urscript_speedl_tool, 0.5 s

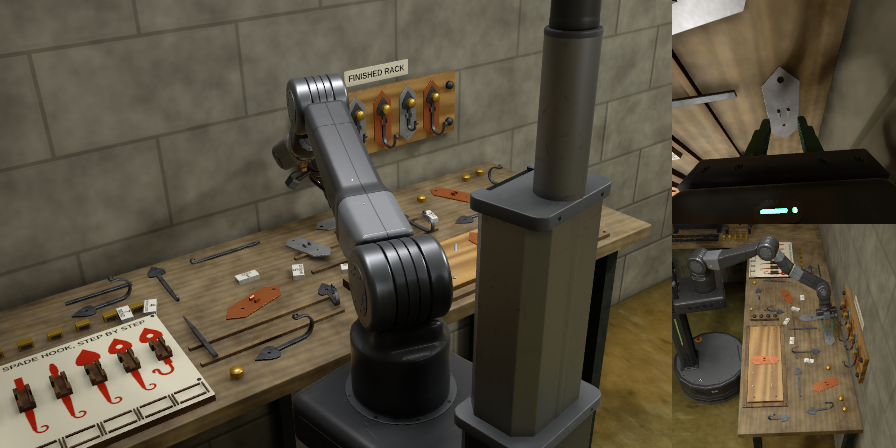R -34 726 1613, 21 93 31, -55 -15 82, 38. Base. Camera 1572, -2 43 90, 100 5 0

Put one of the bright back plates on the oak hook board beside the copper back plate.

speedl(in_tool([-0.001, 0.000, 0.042, 0.00, 0.00, 0.00]), a=5)
rq_move(166)
set_base([0.000, 0.000, 0.000])
